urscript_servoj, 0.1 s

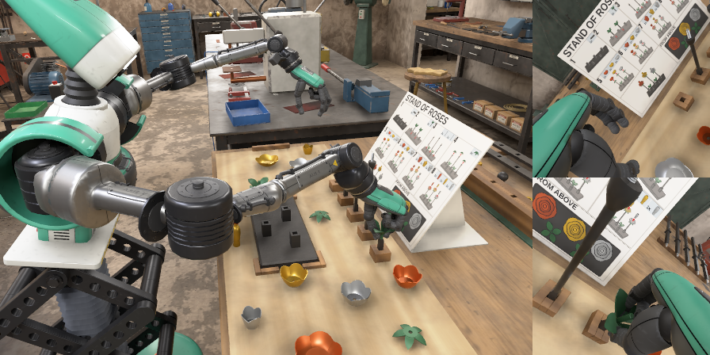R joints 100 38 -92 80 62 -60 50, 684 -162 78, 0 0 -100, 100 1 0, 1, tips 16 35 124, 16 56 124, 6 45 69, -9 40 60, -21 39 54. L joints 110 61 -83 81 94 -67 -4, 630 320 215, 0 0 -100, -91 41 0, 43, tips 15 -18 124, 24 -76 125, 6 -75 125, -10 -40 66, -21 -39 59. Torso joints 187. Base. Camera 360 -895 598, 9 89 -44, 99 -12 -4
servoj([1.7375, 0.6557, -1.6024, 1.3911, 1.0754, -1.0530, 0.8641]) # right
rq_move(253) # right
set_thumb([0.016, 0.035, 0.124]) # right
set_index([0.016, 0.056, 0.124]) # right
set_middle([0.006, 0.045, 0.069]) # right
set_ring([-0.009, 0.040, 0.060]) # right
set_little([-0.021, 0.039, 0.054]) # right
servoj([1.9149, 1.0584, -1.4565, 1.4095, 1.6453, -1.1747, -0.0634]) # left
rq_move(141) # left
set_thumb([0.015, -0.018, 0.124]) # left
set_index([0.024, -0.076, 0.125]) # left
set_middle([0.006, -0.075, 0.125]) # left
set_ring([-0.010, -0.040, 0.066]) # left
set_little([-0.021, -0.039, 0.059]) # left
set_torso([0.187])
set_base([0.000, 0.000, 0.0000])

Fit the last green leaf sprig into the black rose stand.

servoj([1.7630, 0.6583, -1.5826, 1.3997, 1.0975, -1.0906, 0.8487]) # right
rq_move(255) # right
set_thumb([0.016, 0.044, 0.121]) # right
set_index([0.017, 0.049, 0.122]) # right
set_middle([0.006, 0.045, 0.066]) # right
set_ring([-0.010, 0.041, 0.058]) # right
set_little([-0.021, 0.039, 0.053]) # right
servoj([1.9147, 1.0596, -1.4564, 1.4105, 1.6454, -1.1744, -0.0635]) # left
